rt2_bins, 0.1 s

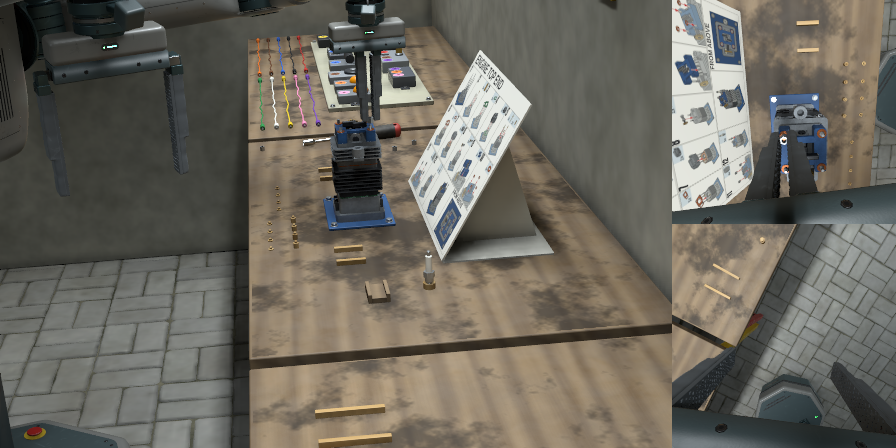R 732 -405 348, 0 1 -100, -64 -77 0, 128. L 696 369 206, 0 0 -100, -81 -59 0, 9. Base. Camera 1492 -1370 734, -42 83 -36, 90 43 -6

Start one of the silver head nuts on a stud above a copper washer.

0 128 128 128 128 128 128 0 127 128 126 128 128 128 255 128 128 128
